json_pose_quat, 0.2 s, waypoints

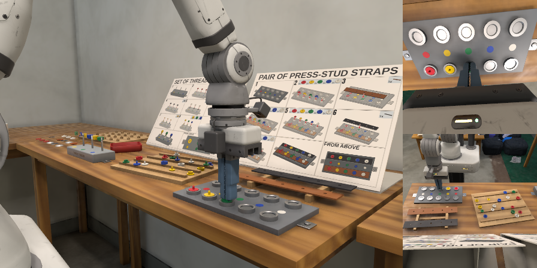R 452 -13 31, 0 0 -100, 6 -100 0, 3. Camera 65 -409 212, 63 77 -13, 77 -64 -2
{"arm": {"position": [0.452, -0.013, 0.031], "rotation": [0.002, 1.000, 0.030, 0.000], "gripper": 0.003}}

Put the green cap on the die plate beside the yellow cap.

{"arm": {"gripper": 0.014}}
